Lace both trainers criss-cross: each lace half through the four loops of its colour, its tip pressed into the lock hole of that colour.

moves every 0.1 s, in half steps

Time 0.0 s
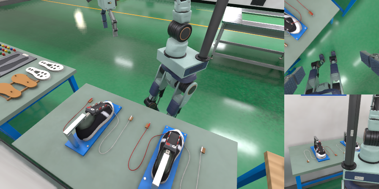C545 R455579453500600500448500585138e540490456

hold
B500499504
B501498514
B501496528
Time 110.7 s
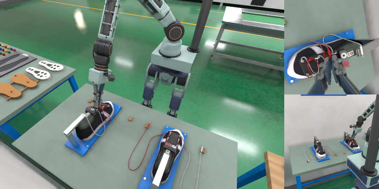C545 R442638368479590460460455420004e483516454

hold
hold
hold
hold
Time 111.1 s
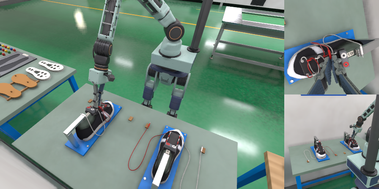C545 R442638368479590460460455420004e483516454

R496510498
R493520497
R495520496
R497514495
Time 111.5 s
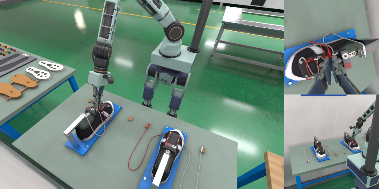C545 R441641367480590460460455420004e481518452

hold
R499502498500500500510
R499502498500500500506
hold
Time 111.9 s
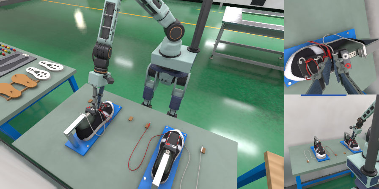C545 R441642367479589460460455420011e481518451

hold
hold
R501492502
R503482508
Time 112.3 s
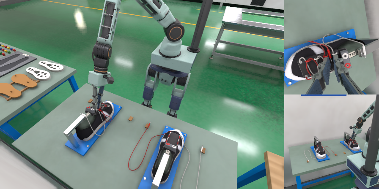C545 R441640367479589460460455420012e481518452

R507478510
R513480508
R525488495
R534496486
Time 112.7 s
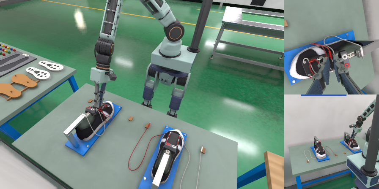C545 R444637368479589460460455420012e485514453

R536504482
R529506482
R518506490
hold
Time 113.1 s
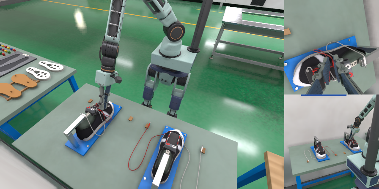C545 R450638364479589460460455420012e488512448

R500498500
Re491506511
hold
hold
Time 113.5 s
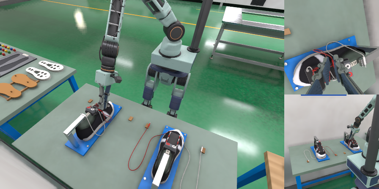C545 R450638365479589460460455420012e487512449

R499508496
R497516492
R496522491
R496520491
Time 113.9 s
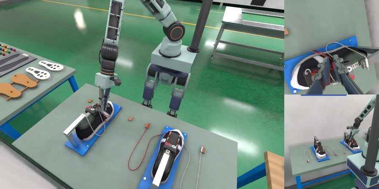C545 R449641363479589460460455420012e486514446

R495512496
R491504501
hold
R496500501500500500500
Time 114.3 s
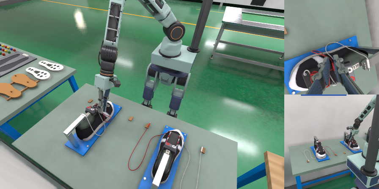C545 R449642363480589460460455420012e485515445

hold
R497500502500500500488
hold
hold
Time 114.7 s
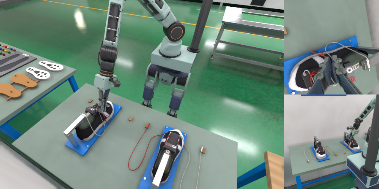C545 R449642362480589460460455420006e485516446

hold
hold
hold
R499492506
R501478512500500500500
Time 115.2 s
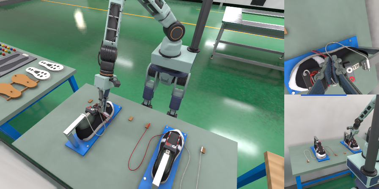C545 R449642363480590460460455420005e485515446

R499472516499492496500
R492480513496480488500
R482488510493472483500
R479492505492468481500
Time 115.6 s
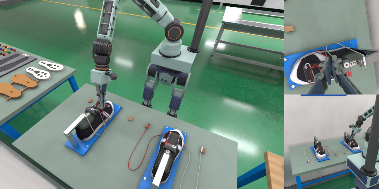C545 R447638366492590457467457416005e475524464

R481496504493470483500
R482500503494474485500
R487502502495480489500
hold
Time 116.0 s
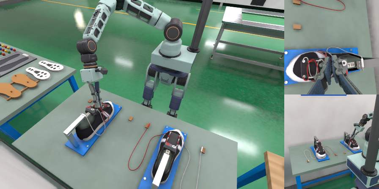C545 R443637367512588454479457412005e465543475

hold
hold
R500500500
R497502499499502498500
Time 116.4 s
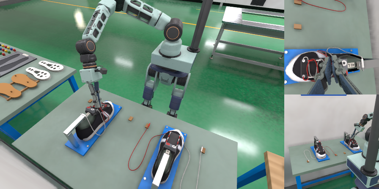C545 R443637367512588454480456412005e465544475

R490508500498506497500
R486512500498510497500
R483508500497514495500
R483504500499516498500
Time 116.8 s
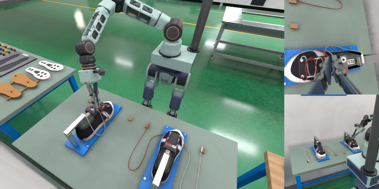C545 R441639366511587451472455415005e464546476

R482504503501518502500
R484506501503520505500
R484506501503518508500
R488504501505514507500
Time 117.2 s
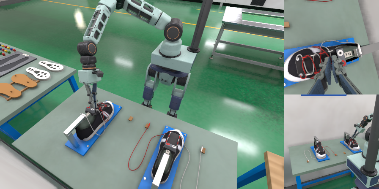C545 R437640367501587451462455419005e466540473

R494502502
R497500502500502500510
R498500501500500500506
R500500500500500500500
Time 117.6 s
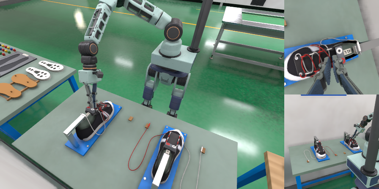C545 R436640367499588452460456420011e467538472

R501502497
R503498501501502502500
R508490504503504508500
R507480507506506513500
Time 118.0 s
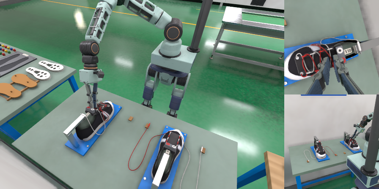C545 R437639368496588453460455420012e469534471

R505478511509508516500
R505478504516510520500
R508470490529510524500
R508466470541510528500e567440376
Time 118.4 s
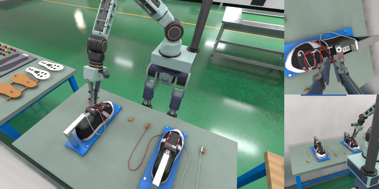C545 R438634368479591465461459417012e481517457

R505472451546510531500e554476363
R498480438547512533500
R499484428548512535500
R499488425549512536500
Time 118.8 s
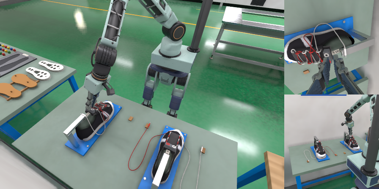C545 R438628355456590499461480410012e491518426

R499494432548512535500
R502504447542510532500
R503518473532508524500
R500522493520504515500
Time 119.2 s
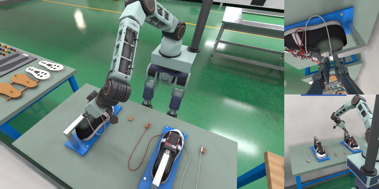C545 R438628344439574529456498410012e498536400

hold
hold
hold
hold
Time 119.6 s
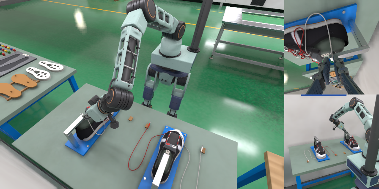C545 R438630344437571532455500410012e499539397

R496506501
R490510502
R488514504
R491514501
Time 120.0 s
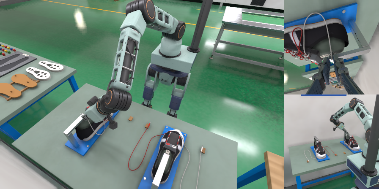C545 R436631344437571532456500410012e498540397

R496508501
R498502501500500500488
hold
hold
